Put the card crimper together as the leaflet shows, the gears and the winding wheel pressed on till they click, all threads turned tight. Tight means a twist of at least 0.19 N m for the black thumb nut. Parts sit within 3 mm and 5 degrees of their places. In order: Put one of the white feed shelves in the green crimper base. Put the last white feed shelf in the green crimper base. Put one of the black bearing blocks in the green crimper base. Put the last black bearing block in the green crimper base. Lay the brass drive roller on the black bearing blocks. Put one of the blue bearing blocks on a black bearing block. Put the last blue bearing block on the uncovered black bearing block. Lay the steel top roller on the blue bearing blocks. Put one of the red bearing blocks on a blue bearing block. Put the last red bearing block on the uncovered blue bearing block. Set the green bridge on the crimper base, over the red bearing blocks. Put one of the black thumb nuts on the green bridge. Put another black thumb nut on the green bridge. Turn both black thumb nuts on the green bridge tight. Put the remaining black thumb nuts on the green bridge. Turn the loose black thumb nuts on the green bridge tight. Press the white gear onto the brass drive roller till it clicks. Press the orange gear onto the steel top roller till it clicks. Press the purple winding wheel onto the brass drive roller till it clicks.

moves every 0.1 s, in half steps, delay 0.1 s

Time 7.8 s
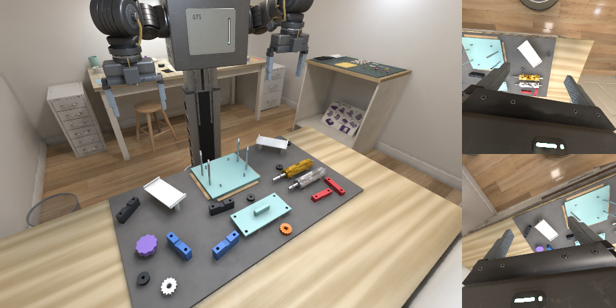C536 R443563384500600500592500539110e393477417 L549553433500600500592500539110e587478480

hold
B500500497
B500500488
B500500476
R496500500 B500500463
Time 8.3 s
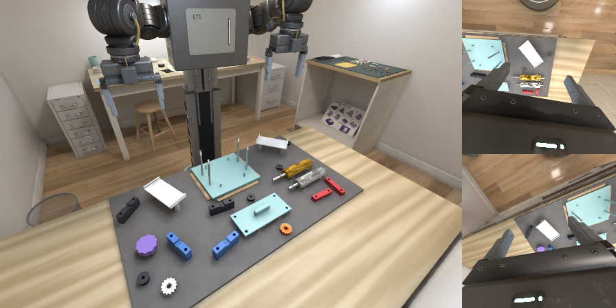C536 R440563385500600500593500538110e392477418 L547553432500600500593500537110e586478479

L494500499 B500500452
B500500441
R496500503 L496498500 B500500433
R496500503 B500500427
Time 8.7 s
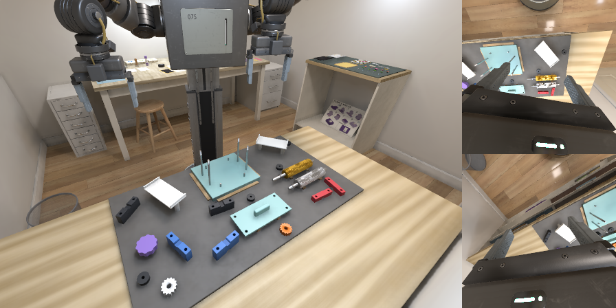C536 R418563391500600500597500524110e376477429 L530553422500600500597500524110e577478464

B500500423
B500500419
L498500499 B500500417
B500500418
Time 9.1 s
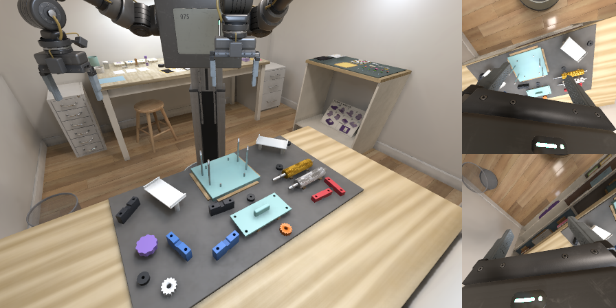C536 R386563406500600500600500502110e354478452 L502553411500600500600500502110e558478443

B500500421
B500500425
B500500432
L504500502 B500500440
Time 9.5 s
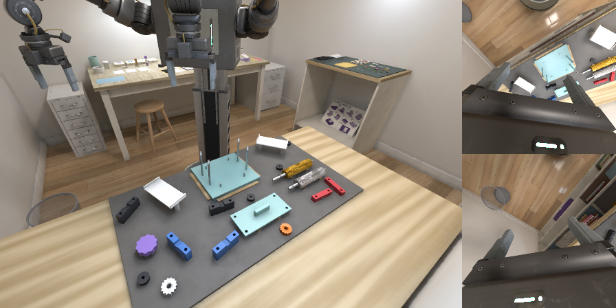C536 R358563429500600500598500480110e337478481 L472553408500600500598500479110e534478425

R503498499 B500500448
L504500500 B500500460
R504498497 B500500472
B500500484
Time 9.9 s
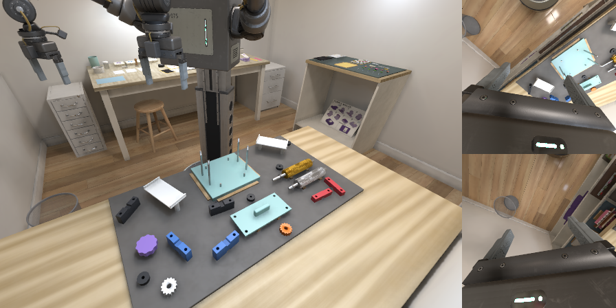C536 R344563445500600500594500466110e330478502 L454553409500600500594500466110e516478417

R504500496 L505500498 B502500494
R504500497 B510500500
B521500501
B534500501
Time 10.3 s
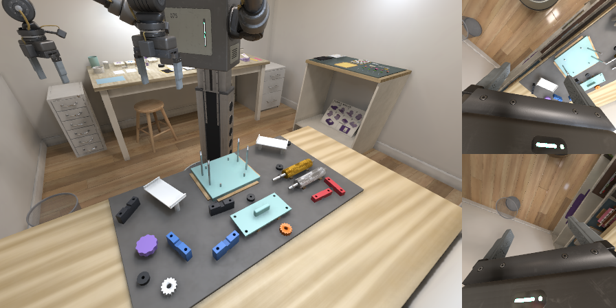C536 R342562446500600500593500464110e329478504 L452553408500600500593500464110e512478415

B545500500
B554500500
B560500500
B566500501
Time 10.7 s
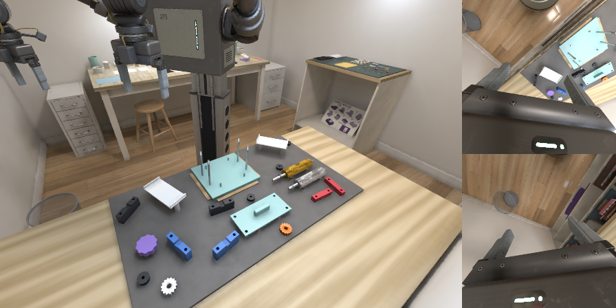C536 R335563427500600500593500465110e323478489 L445553389500600500593500464110e506478399

B567500500
B567500500
B566500500
B561500500
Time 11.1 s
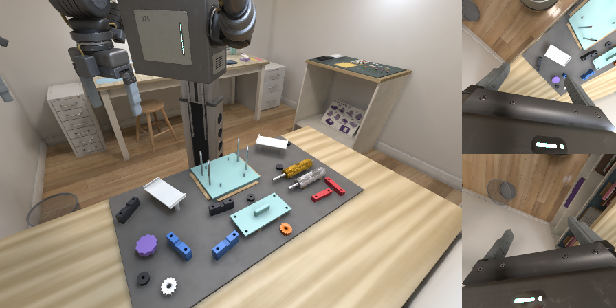C536 R324563398500600500594500465110e311478457 L434553360500600500593500464110e494478367

B554500500
B544500500
B534500500
B521500500
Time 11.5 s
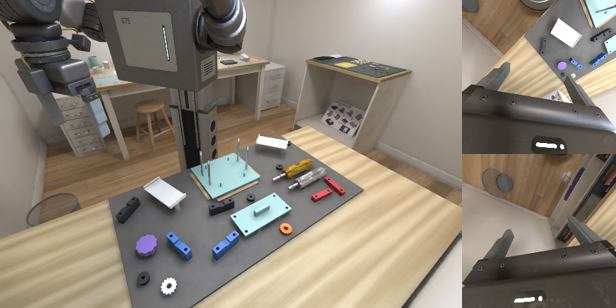C536 R317563379500600500594500465110e304478439 L427554341500600501593500464110e487478349

B509500501
B501500506
B499500515
B500500527
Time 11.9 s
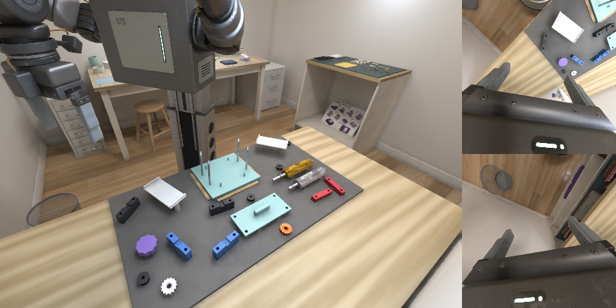C536 R317563377500600500594500465110e303478436 L427553340500600500594500465110e487478347

R503500495 L504502496 B500500537
B500500548
R504500496 B500500556
B500500565
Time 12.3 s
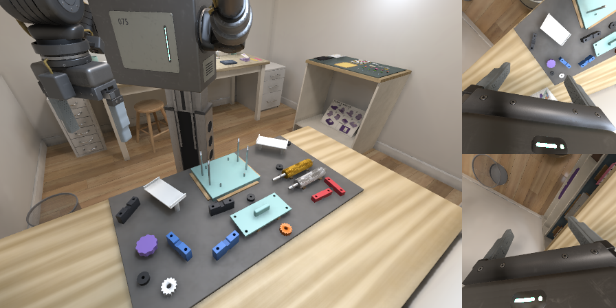C536 R331563360500600500598500478110e310478416 L446554338500600500598500478110e504478354

R504498502 L504496504 B500500572
L504498502 B500500576
B500500580
B500500583
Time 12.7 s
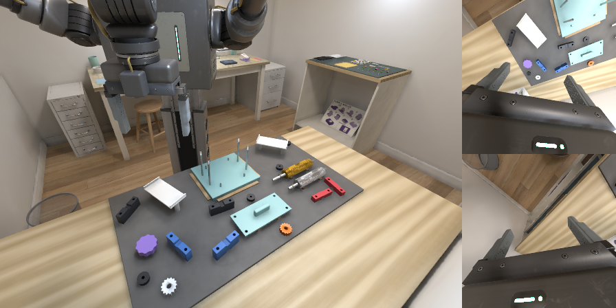C536 R358563338500600500600500500110e325478388 L474553342500600500600500500110e528478370

R502498501 B500500584
B500500583
B500500581
B500500578
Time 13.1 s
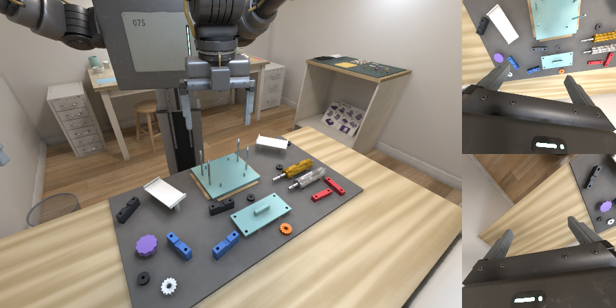C536 R387563323500600500598500521110e342478368 L501553351500600500598500521110e545478387

B500500573
B500500566
R497500501 B500500558
B500500550
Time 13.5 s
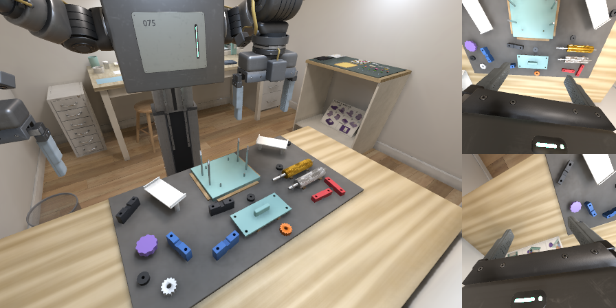C536 R419563315500600500592500540110e366477349 L524553365500600500592500540110e560478410

B500500540
L496500500 B500500529
R496500500 L496500498 B500500517
L495500497 B500500507
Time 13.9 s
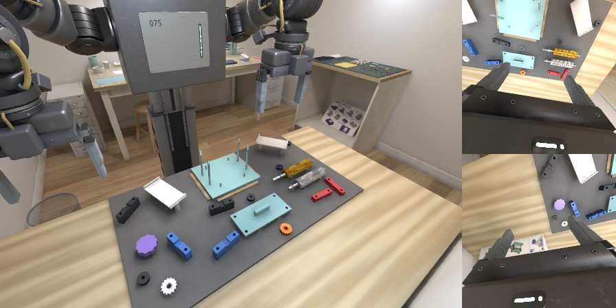C536 R435563313500600500587500550110e381478340 L534553374500600500587500549110e567478424

hold
hold
hold
hold
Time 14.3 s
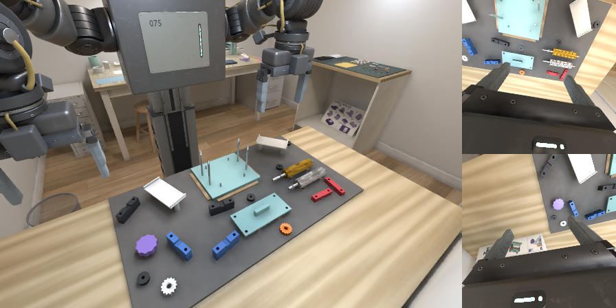C536 R435563313500600500587500550110e382478340 L534553374500600500587500550110e567478425

R503500504500500500470 L501502503500502500470
R506508510500498500500 L501506507500510500500e501492507
R512520522500494500500 L502514514500522500500e504484515
R523540543500488500500 L506528528500540500500e512482524
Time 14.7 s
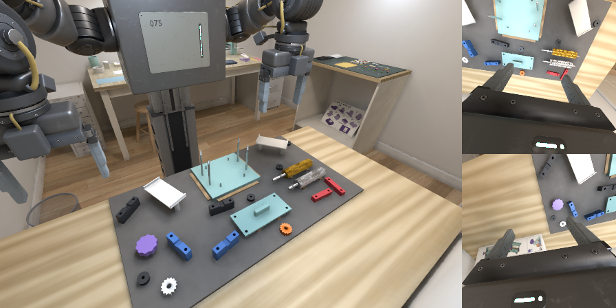C536 R436564314500600500586500551098e382478340 L535554375500600500588500547090e567478425

R533556564500482500500 L511540541500558500500
R540568576500478500500 L512550551500570500500
R543572580500478500500 L513552554500576500500
R544574581500478500500 L511554553499578502500
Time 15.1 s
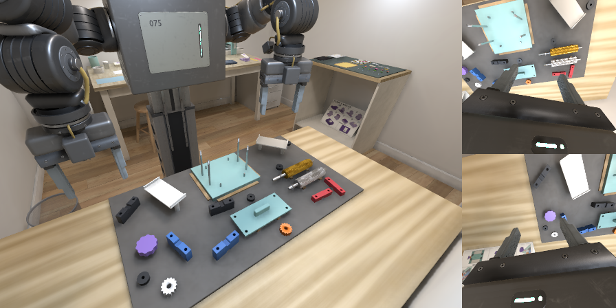C536 R442574325500600500580500560080e385482337 L536562382500600500599500511080e571477430

R543574580500478500500e558532482 L510552550500578500500e533520523
R544574581501476498500e566534484 L510554552500578500500e529520522
R543572580501478498500 L511552553500578500500
R542570577500478500500 L510552555502576501500
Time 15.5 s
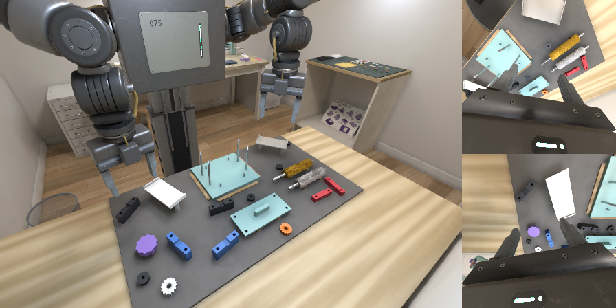C536 R450588340500600500570500571080e396488334 L538572392500600500592500461080e577482434

R539568574500480500500 L511552553502578501500
R531552558500484500500 L511554553500578500500
R520536539501488498500 L513554554500578500500
R511516519 L510552555500576500500e524530519
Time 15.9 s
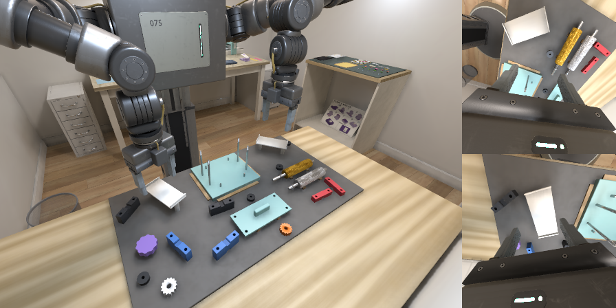C536 R457600354500600500560501580080e411497332 L541583403500600500556500417080e584489438

R503506508 L509552554500578500500
L509554554500578500500
L511554553500578500500
L512552551500576500500
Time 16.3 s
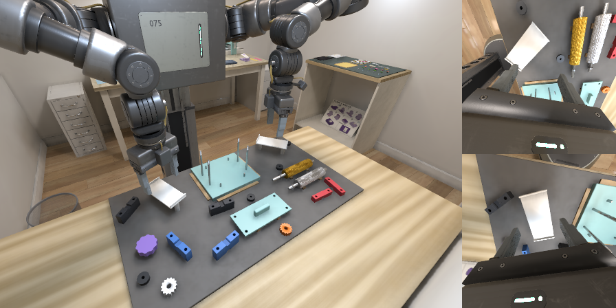C536 R458601355500600500559500580080e412498332 L543593413500600500510500400080e589496442

L511548548500572500500
R500500500 L508538538500556500500e515530514
L505524525500538500500
L503512513
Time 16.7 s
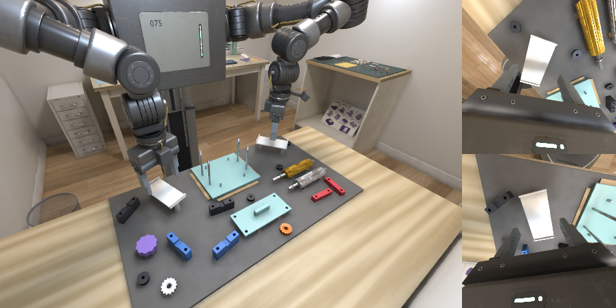C536 R458601355500600500559500580080e412498332 L544600420499600500474500403080e592502444

hold
L500502500500500500500
L500500500
hold
L498506499
L498522499
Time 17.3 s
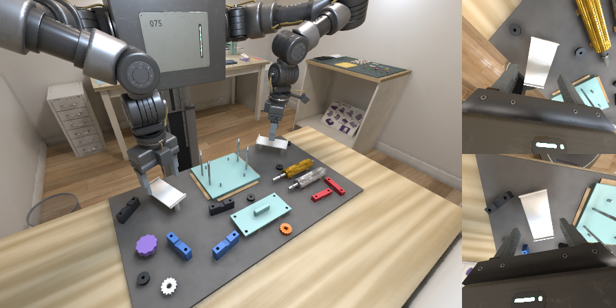C536 R458601355500600500560500580080e412498332 L545601421499600500469500405080e593503445

L499540502498502499500
L501554503
L501556503
L499546502
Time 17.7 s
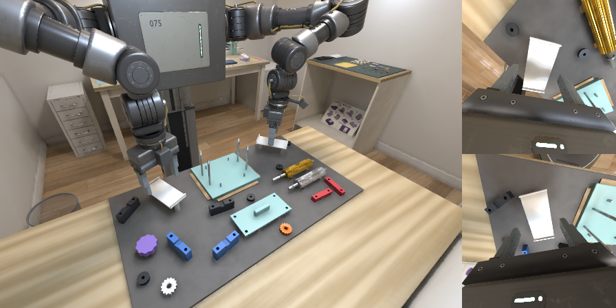C536 R458601355500600500559500580080e412498332 L544608421500600499468499405080e593509444

L500528500
L498514499
L500506500
hold
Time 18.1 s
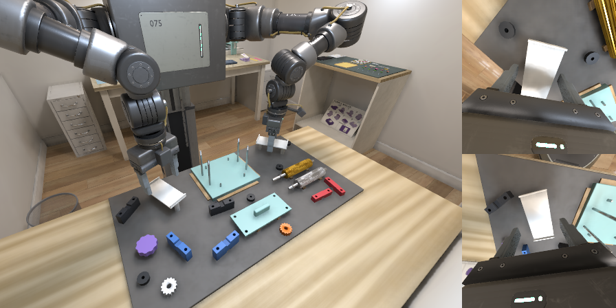C536 R458601355500600500559500580080e412498332 L544614421500600499468499405080e593515443

hold
L500500500
L500500500501500498460
L498500499501500498460
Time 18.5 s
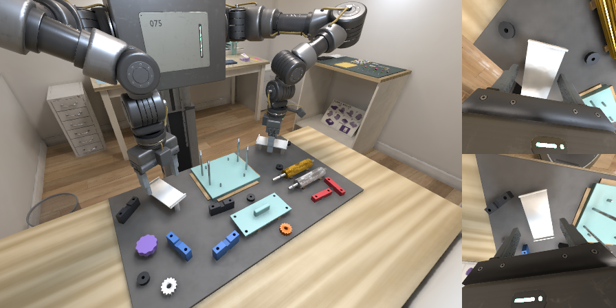C536 R458601355500600500560500580080e412498332 L545615421500600499468499405080e593515443

L500500500500500500460
L500500500500500500460
L500500500500500500460
L500500500500500500490
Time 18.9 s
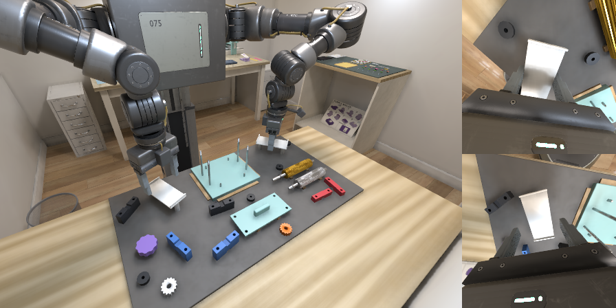C536 R458601355500600500559500580080e412498332 L544615421500600500468500405055e593515442

L500490500500500500490
L501474498500500500490
L504446493e497448505
L505414489e497420514
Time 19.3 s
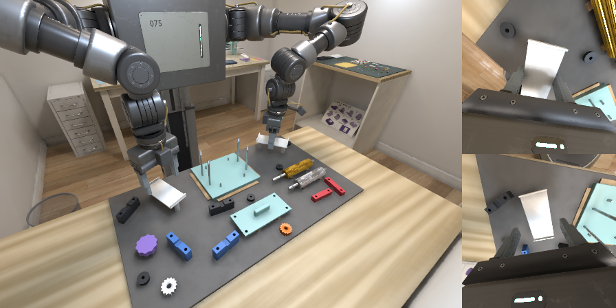C536 R458601355500600500559500580080e412498332 L545610421500600500468500405055e593511443

L504390484500498500500e493402519
L498378477500494500500e487398521
L481394461502486501500e476410499
L462422443502474501500
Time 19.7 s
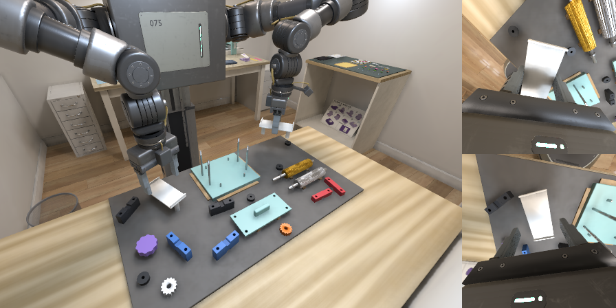C536 R458601355500600500560500580080e412498332 L545592418500600499470499404055e592497446

L444454429502464501500
L434478422500458500500
L429494424500456500500
L430502426500456500500
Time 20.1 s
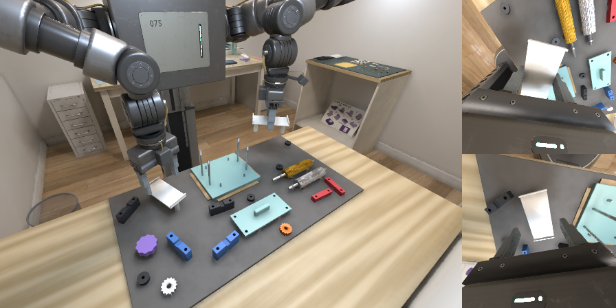C536 R458601354500600500560500580080e412498332 L535583405500600500493500400055e583488436

L430500426498456499500e432500425
L431500427498456499500e431500432
L429500424497456501500e429500437
L431502425499458502500e430510440
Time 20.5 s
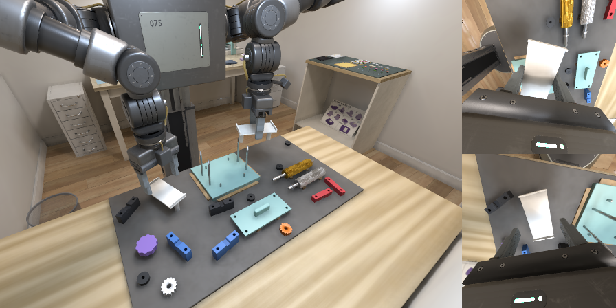C536 R458601355500600500559500580080e412498332 L520584389501600500526500403055e566489419

L431512427500458500500
L435532429500460500500
L446562443498466499500
L467590463497478501500
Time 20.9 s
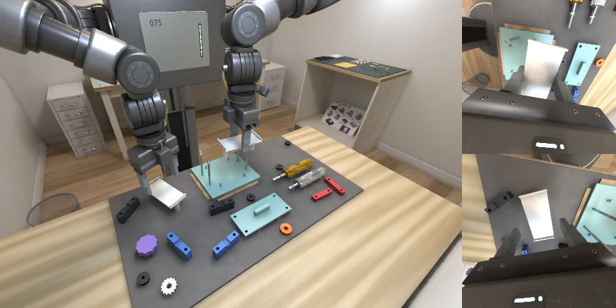C536 R458601355500600500560500580080e412498332 L508589376500600501549500413055e553495408

L486596484
L497578496
L502548501
L501522503500500500500
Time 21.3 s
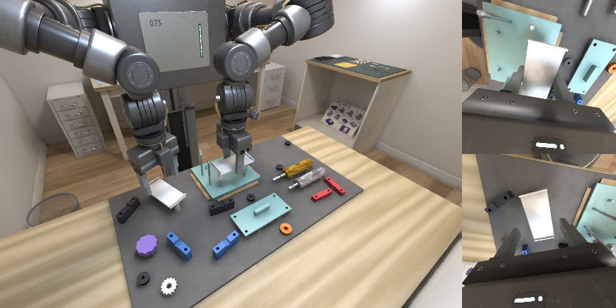C536 R458601354500600500559500580080e412498332 L506603373500600500553500415055e551505404

hold
L500500500
Le494490499
hold
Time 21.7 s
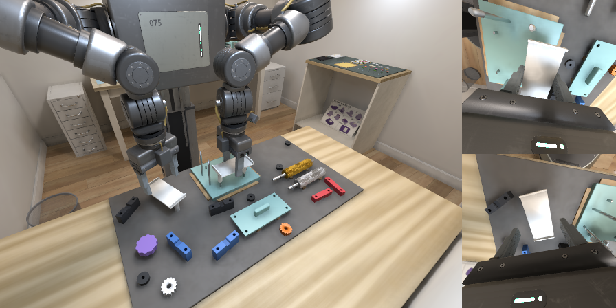C536 R458601355500600500559500580080e412498332 L506605373500600500554500416055e551507404

hold
hold
L499504502
L501508503
L501512503
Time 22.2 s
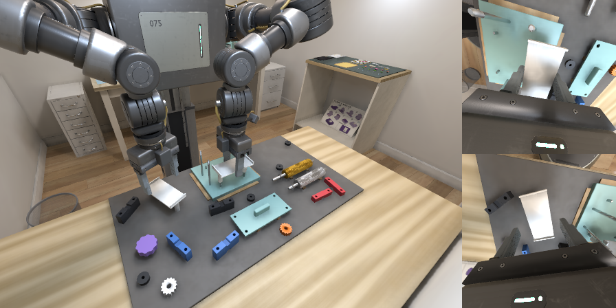C536 R458601355500600500559500580080e412498332 L506605374500600500553500415055e550506404

L502510501
L500512500
L500512500
L500516500
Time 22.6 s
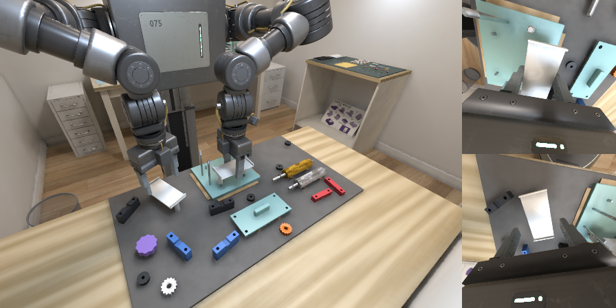C536 R458601355500600500560500580080e412498332 L506607374500600500554500416055e550508403

L500516500
L500514500
L500510500
hold
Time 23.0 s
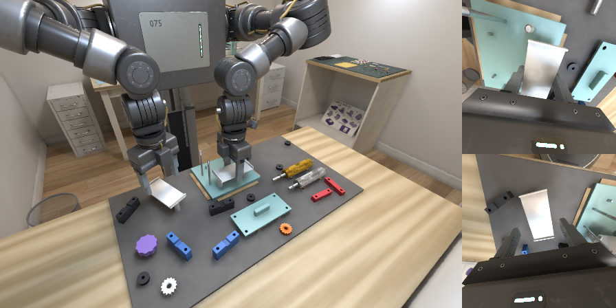C536 R458601355500600500560500580080e412498332 L506610374500600500553500415055e550510403

hold
hold
R499516502
R499532502501500503500
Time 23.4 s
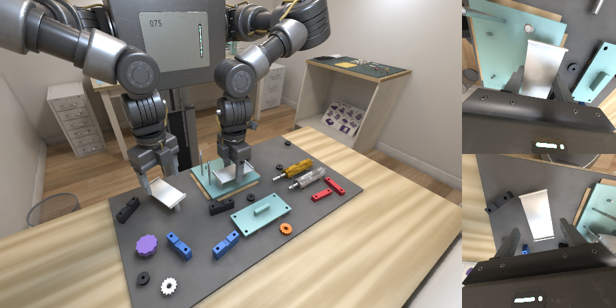C536 R458602355500600500560500580080e412499332 L506611374500600500553500415055e550511403

R498552504
R499558502e507562490
R498552504e498562490
R497536501e498542495
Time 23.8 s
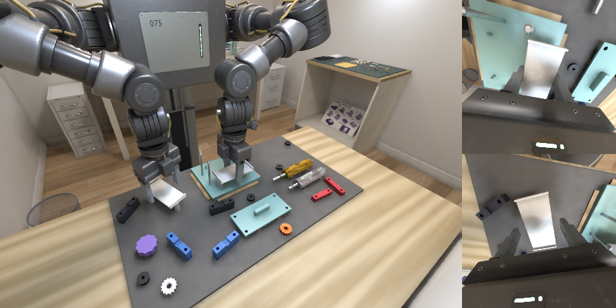C536 R458611355499600500559500580080e414506331 L506611374500600500553500416055e550511403

R500520500
R500510500500500500460 L499500502500500500513
R502504501500500500460
R500502500500500500460
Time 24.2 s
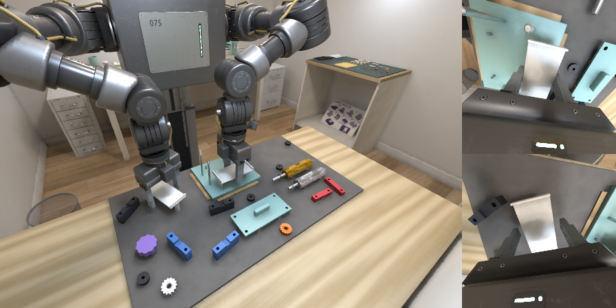C536 R457615355499600500559500580075e414511330 L506611374500600500553500415055e550511403

R499500502500500500460
R499500502500500500460 L500500500
R499500502500500500490
R500498500500500500490 L500498500
R500484500500500500490 L500484500
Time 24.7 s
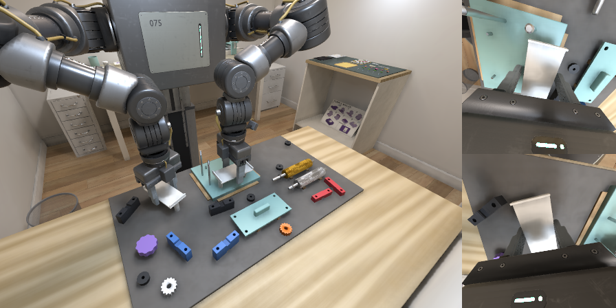C536 R457615355499600500560500580055e414512330 L506611374500600500553500415068e550511403

R500466500 L502464501
R500434500 L510436507498502499500
R502406501 L521414515
R502386501e479410514 L544408529500504500500
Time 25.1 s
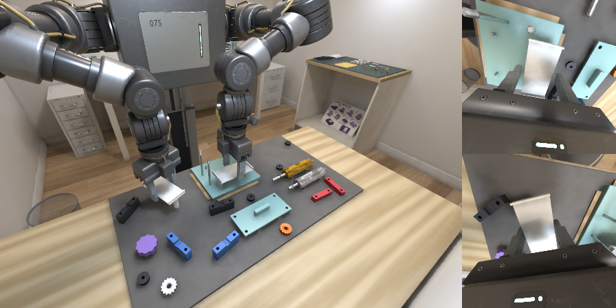C536 R457609355499600501559500580055e413507330 L506605374500600500553500415068e551507404

R506382505500496500500e483404520 L566418542500506500472
R521394524500482500500 L585440554502508501500
R540416545500462500500 L593460560502510501500
R560454564500444500500 L598480563502510501500e584478578
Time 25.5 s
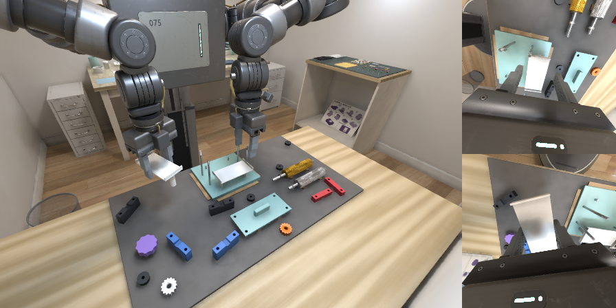C536 R459588356500600500557500583055e410491334 L517590381500600499550499413055e562495413

R571488576502432501500 L603496563500510500500e582488582
R577512584502426501500 L599512561500508500500e577502579
R577518586500426500500 L590520557500508500500e567514572
R577520586500426500500 L570522544e552514557
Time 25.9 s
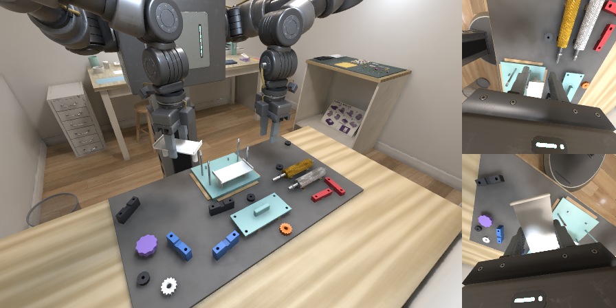C536 R471583370499600500519500598055e426486339 L535588392500600499545499410040e578492428

R576522585501426498500 L546516532500504500500
R573530582503428499500 L523508516
R567544576501432498500 L508502506
R552566560501448498500e583548544
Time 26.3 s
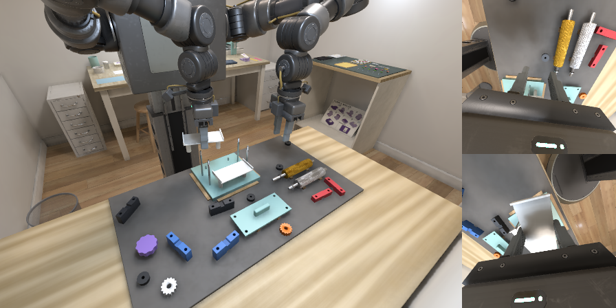C536 R485587386499600500471499596055e446489348 L546591399500600499542499409040e586495437

R534584540500464500500e566560533
R517578520500482500500
R506556505
R500528500
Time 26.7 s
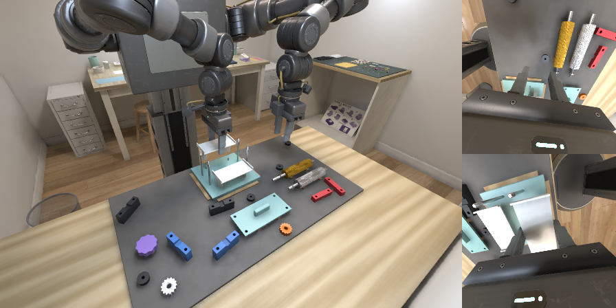C536 R493601395498600500447499585055e460499355 L546591399500600499542499409040e586495437

hold
hold
hold
R500500500
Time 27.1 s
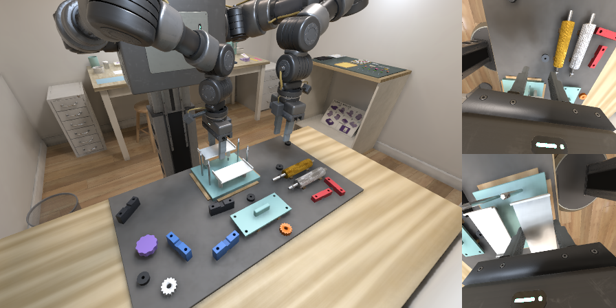C536 R493605395499600500446499584055e461502355 L546591399500600499542499409040e586495437

R499502502501500498500
R498508504 L500500500
R500510504
R501510503
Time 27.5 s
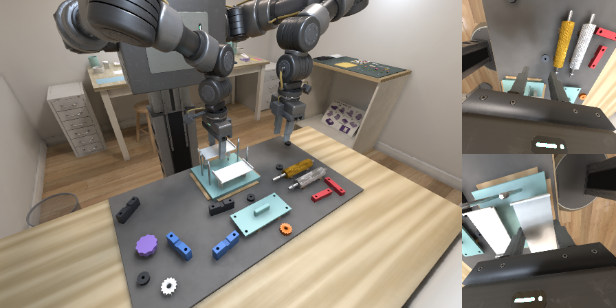C536 R493606395500600501446499584055e461503355 L546591399500600499542499409040e586495437

R502508501
R500512500
R498514499
R497518501
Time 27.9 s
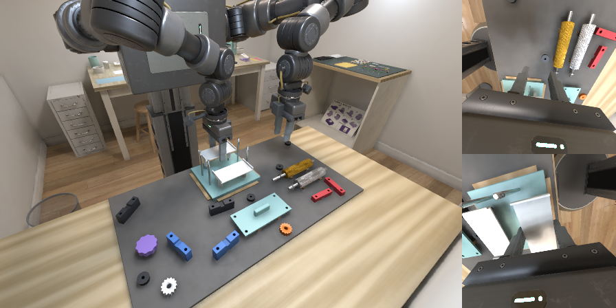C536 R493607395500600500446499584055e461504355 L546591399500600499542499409040e586495437

R499516502499500497500
R499512502
R500506500
hold
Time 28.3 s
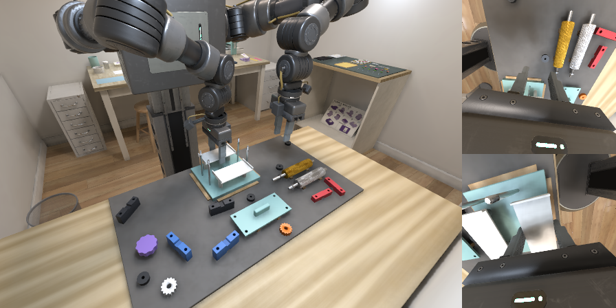C536 R493611395500600500446500584055e462507355 L546591399500600499542500409040e586495437

hold
R500502500500500500513
hold
hold
